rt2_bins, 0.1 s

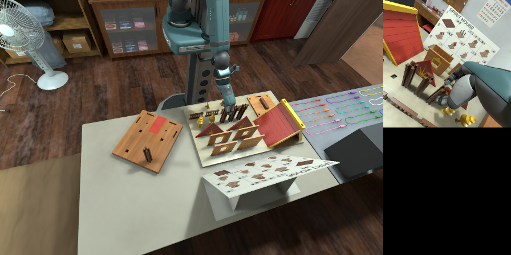R -37 556 936, -12 0 -99, 2 100 0, 21, tips 15 22 124, 15 72 126, 7 44 74. Base. Camera 338 1009 1588, -22 -50 -84, -95 29 8

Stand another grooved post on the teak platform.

0 129 128 129 128 128 128 209 128 131 128 128 123 128 128 128 128 128 128 128
